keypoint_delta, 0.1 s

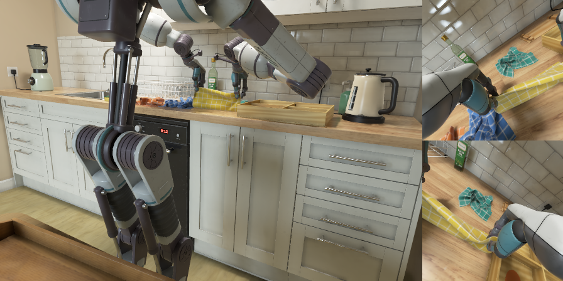R 147 127 1431, 1 100 0, 48 0 88, 0, tips 22 42 153, 30 59 154, 5 57 152. L -71 105 1550, -1 100 1, -47 0 -88, 0, tips 22 -48 152, 33 -67 154, 6 -63 153. Base. Camera 1128, 1 25 97, 100 -3 0

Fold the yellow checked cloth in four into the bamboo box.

R495514490499500499499500499t503526491i499483492m501495498 L494514490499500499499500499t502476490i497518492m500505497 B500500500
